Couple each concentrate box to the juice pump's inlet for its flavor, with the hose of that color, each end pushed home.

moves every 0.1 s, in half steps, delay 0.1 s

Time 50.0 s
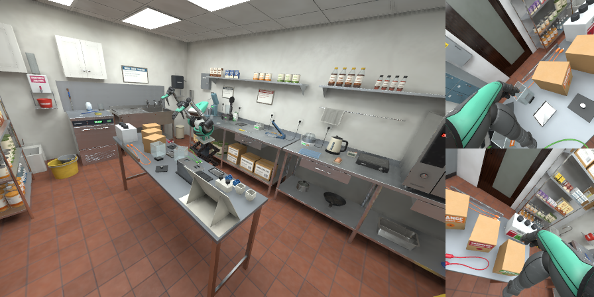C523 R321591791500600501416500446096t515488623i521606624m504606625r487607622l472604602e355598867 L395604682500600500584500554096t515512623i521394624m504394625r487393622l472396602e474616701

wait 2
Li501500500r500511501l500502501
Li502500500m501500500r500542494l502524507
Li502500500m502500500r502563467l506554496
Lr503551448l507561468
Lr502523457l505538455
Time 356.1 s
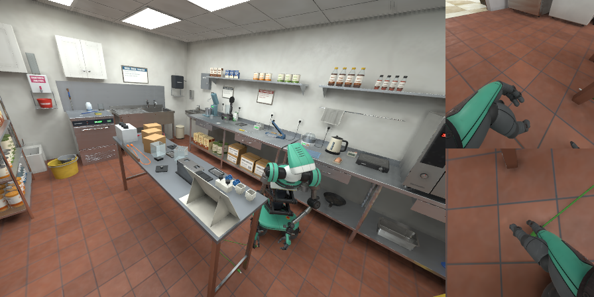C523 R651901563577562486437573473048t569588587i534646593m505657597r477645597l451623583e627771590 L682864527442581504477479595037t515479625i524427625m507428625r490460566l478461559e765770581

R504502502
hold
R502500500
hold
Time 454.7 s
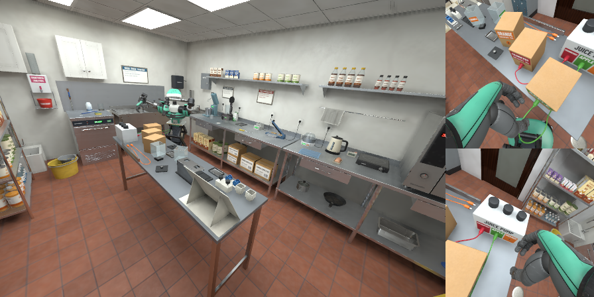C523 R235623809522598499422517439031t515524624i524570625m506570625r490540566l479539560e201596896 L303628823460589524468463587031t515476624i524430625m506430626r490460566l479461560e399581843

L480482438470538513500
L485478430465538512500
L490476427459542510500
L494474421453542505500
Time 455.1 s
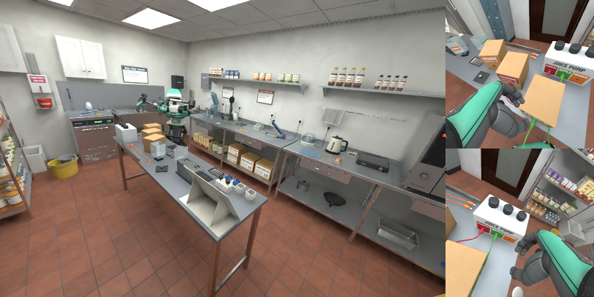C523 R235623809522598499422517439031t515524624i524570625m506570625r490540566l479539560e201596896 L299624810459589517495479598031t515476624i524430625m506430626r490460566l479461560e402586841

L501474414447544503500
L508474408442544498500
L516472405434542493500
L526472404427540486500
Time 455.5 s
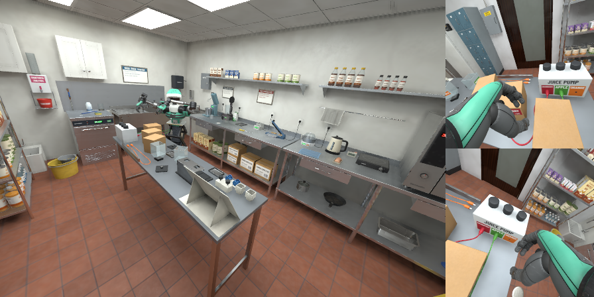C523 R235623809522598499422517439031t515524624i524570625m506570625r490540566l479539560e201596896 L299619792460592497527514595031t515476624i524430625m506430626r490460566l479461560e407592840

L534474403422536480500e530534501
L542474404416534473500e526540499
L550476405413532465500e530538503
L558478408410528458500e530538505
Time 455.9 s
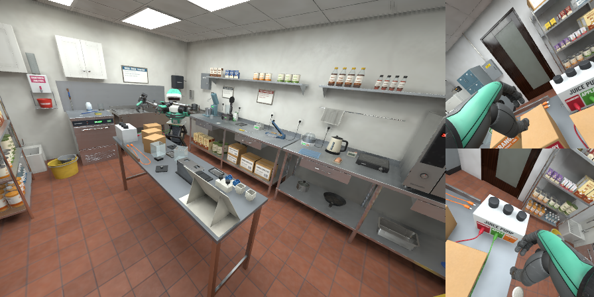C523 R235623809522598499422517439031t515524624i524570625m506570625r490540566l479539560e201596896 L306613771468585459554552566031t515476624i524430625m506430626r490460566l479461560e412599840

L563478414406526452500e527532507
L566482422403522446500e529534509
L570482431402520439500e529530511
L571486441400520435500
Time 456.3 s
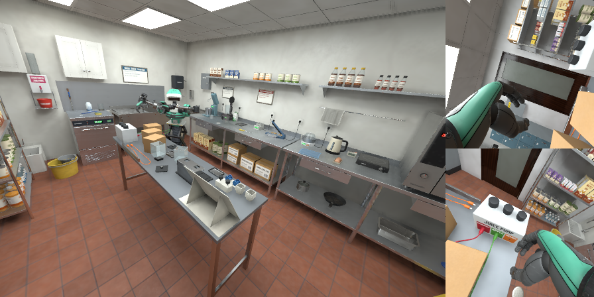C523 R235623809522598499422517439031t515524624i524570625m506570625r490540566l479539560e201596896 L319607751480552417582555515031t515476624i524430625m506430626r490460566l479461560e418605842

L569488453399520431500
L568496469401522427500
L566502483401522425500e524506517
Re500498502 L563506496401526425500e520496518
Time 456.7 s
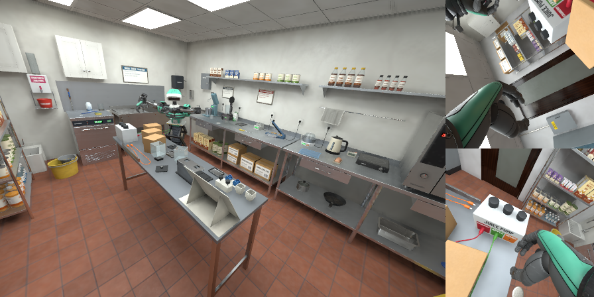C523 R235623809522598499422517439031t515524624i524570625m506570625r490540566l479539560e201596896 L333603741479495402598505479031t515476624i524430625m506430626r490460566l479461560e423609845

L561518512401532425500e516490518
L557530530403536424500e516490518
L547540547402544421500e514490518
L533558566404554418500e507490509
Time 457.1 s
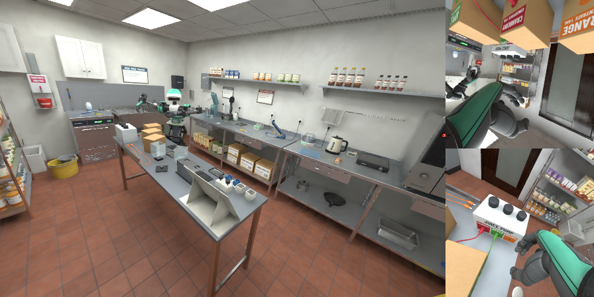C523 R235623809522598499422517439031t515524624i524570625m506570625r490540566l479539560e201596896 L345605744445454430577439480031t515476624i524430625m506430626r490460566l479461560e427608849

L516568574410560416500
L501576570422558419500
L490570557433554427500e491492493
L485564545443550432500e487496489
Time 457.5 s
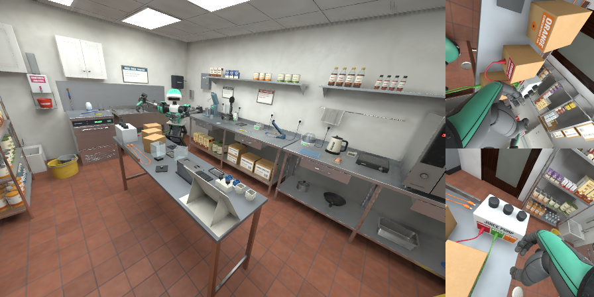C523 R235623809522598500422517439031t515524624i524570625m506570625r490540566l479539560e201596896 L348619760405472486526404512031t515476624i524430625m506430626r490460566l479461560e428606850

L489556531448546436500e485496488
L496550520450542440500e483494486
L501542512453538445500e485494488
L506534503457534447500e487496491
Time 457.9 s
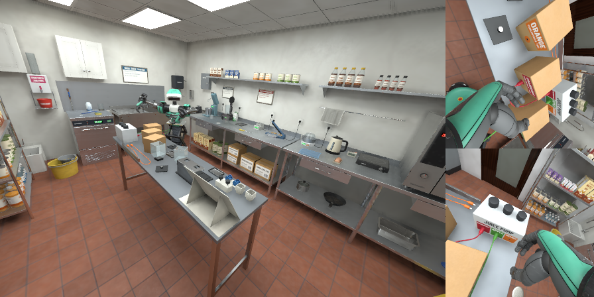C523 R235623809522598500422517439031t515524624i524570625m506570625r490540566l479539560e201596896 L346634768404520521492411545031t515476624i524430625m506430626r490460566l479461560e425605848

L511524495459532449500e489496493
L515520492461530452500e487498489
L518514486463528454500e487494491
L520510482466526456500e487496491
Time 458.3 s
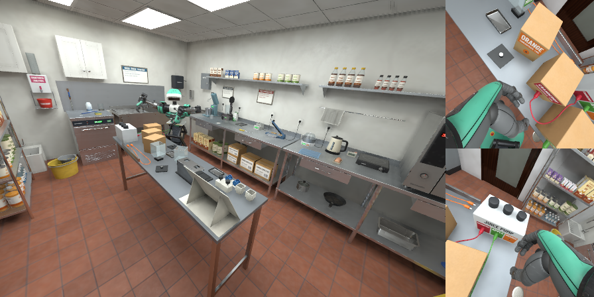C523 R235622809522598499422517439031t515524624i524570625m506570625r490540566l479539560e201596896 L349641768425559529477435572031t515476624i524430625m506430626r490460566l479461560e423605846

L518500480468522458500e489500491
L520498480472520463500e492498495
L518492480473518465500e492498495
L518488480475516467500e492498495
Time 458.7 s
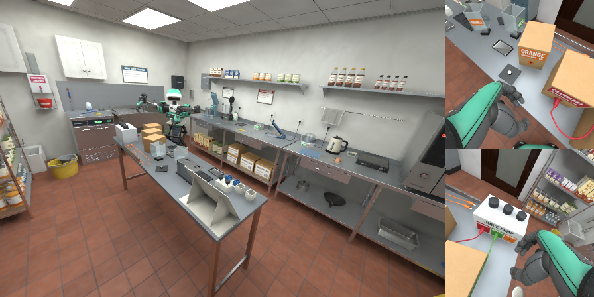C523 R235622809522598499422517439031t515524624i524570625m506570625r490540566l479539560e201596896 L354643764451584524475460588031t515476624i524430625m506430626r490460566l479461560e421604844

L514486481477512471500e492496495
L512488483480510476500e494502495
L512486485484508478500e494502495
L509486487488508483500e494496497
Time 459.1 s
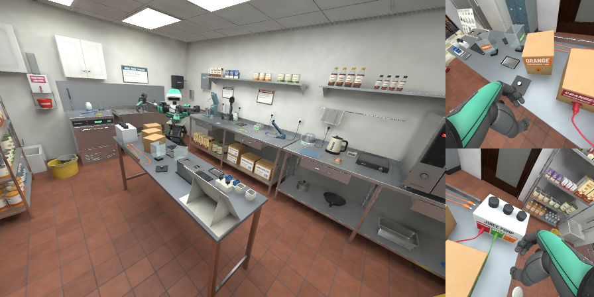C523 R235623809522598500422517439031t515524624i524570625m506570625r490540566l479539560e201596896 L358641760472595513478480595031t515476624i524430625m506430626r490460566l479461560e419604843

L507488491489506487500e494498495
L505492492491504489500
L502494496495502493500
L502498498
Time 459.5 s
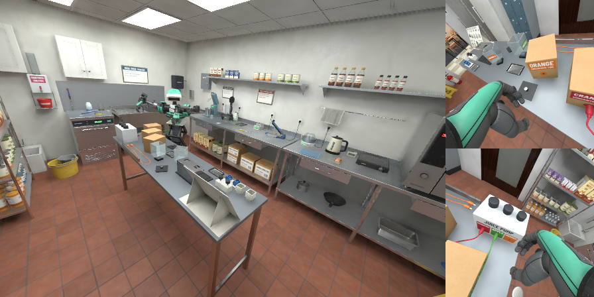C523 R235622809522598499422517439031t515524624i524570625m506570625r490540566l479539560e201596896 L360639757483598506480490598031t515476624i524430625m506430626r490460566l479461560e418604842

hold
hold
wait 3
B501503496
B504509487
